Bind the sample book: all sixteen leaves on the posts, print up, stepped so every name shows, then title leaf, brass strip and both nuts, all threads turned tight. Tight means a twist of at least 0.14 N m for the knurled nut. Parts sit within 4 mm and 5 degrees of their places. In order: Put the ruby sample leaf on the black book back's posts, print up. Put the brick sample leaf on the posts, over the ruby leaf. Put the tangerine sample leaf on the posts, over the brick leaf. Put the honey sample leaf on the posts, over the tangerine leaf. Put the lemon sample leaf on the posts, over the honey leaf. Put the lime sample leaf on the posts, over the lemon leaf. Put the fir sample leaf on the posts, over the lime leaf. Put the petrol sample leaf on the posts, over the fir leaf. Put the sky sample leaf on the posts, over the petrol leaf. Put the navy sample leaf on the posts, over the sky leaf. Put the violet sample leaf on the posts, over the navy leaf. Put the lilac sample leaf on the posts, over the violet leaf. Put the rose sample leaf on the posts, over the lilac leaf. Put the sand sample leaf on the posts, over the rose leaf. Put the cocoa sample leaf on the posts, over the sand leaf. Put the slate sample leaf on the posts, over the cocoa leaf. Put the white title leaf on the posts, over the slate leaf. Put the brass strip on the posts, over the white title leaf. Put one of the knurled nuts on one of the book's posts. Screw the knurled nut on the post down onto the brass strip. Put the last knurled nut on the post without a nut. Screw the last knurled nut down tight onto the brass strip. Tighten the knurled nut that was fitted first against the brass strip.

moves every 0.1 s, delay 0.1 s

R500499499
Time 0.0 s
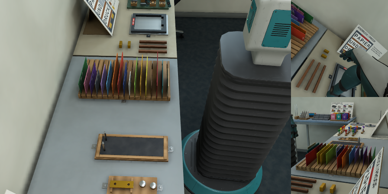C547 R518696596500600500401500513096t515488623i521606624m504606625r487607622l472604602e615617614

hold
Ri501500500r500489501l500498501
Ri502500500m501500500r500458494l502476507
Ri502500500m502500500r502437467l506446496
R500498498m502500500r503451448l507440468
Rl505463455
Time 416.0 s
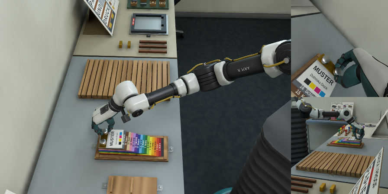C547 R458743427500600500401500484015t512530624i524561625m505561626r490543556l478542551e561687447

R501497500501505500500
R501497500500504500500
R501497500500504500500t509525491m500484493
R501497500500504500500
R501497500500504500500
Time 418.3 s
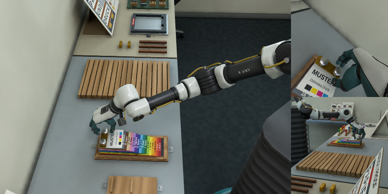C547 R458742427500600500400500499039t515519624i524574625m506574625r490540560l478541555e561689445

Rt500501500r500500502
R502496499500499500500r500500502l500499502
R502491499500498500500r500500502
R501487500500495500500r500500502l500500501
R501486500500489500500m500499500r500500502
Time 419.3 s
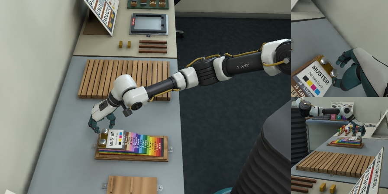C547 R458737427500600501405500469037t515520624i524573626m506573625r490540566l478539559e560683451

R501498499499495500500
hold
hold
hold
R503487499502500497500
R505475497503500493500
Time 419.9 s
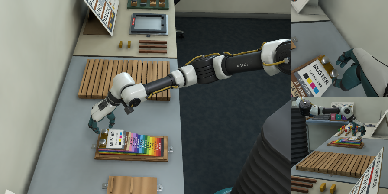C547 R458737426500600500407500463037t515520624i524573626m506573625r490540566l478539559e559682452

R510465494504500490500
R517462491505500488500
R528462486506500487500
R537465483506500487500
R544472481505500487500
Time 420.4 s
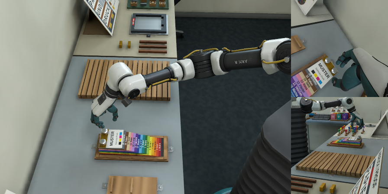C547 R465721423517598507409518464037t515521624i524573626m506573625r490540566l478539559e555676454

R547477480504500488500
R545483480504500490500
R541487482503500491500
R534491485502500493500
R526493488502500495500
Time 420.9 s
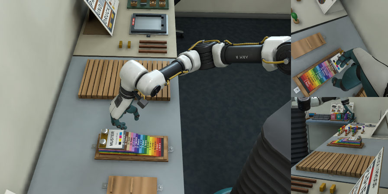C547 R488711414534593514414537466037t515521624i524573626m506573625r490540566l478539559e557670461

R515496493501500497500
R506498497500500498500
hold
hold
hold
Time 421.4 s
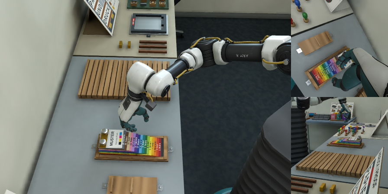C547 R495709411539591516416542466037t515521624i524573626m506573625r490540566l478539559e558669463

hold
hold
R500499498
hold
hold
hold
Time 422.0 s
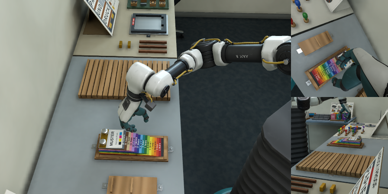C547 R494709410539591516416542466037t515521624i524573626m506573625r490540566l478539559e557670462

hold
hold
hold
hold
hold
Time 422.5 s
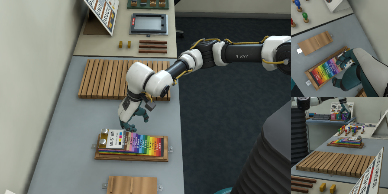C547 R494709411539591516416542466037t515521624i524573626m506573625r490540566l478539559e557670462

hold
hold
hold
hold
hold
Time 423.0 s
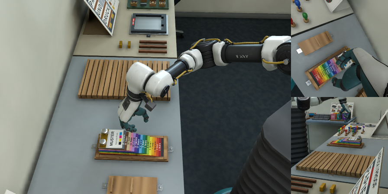C547 R494709410539591516416542466037t515521624i524573626m506573625r490540566l478539559e557670462

done
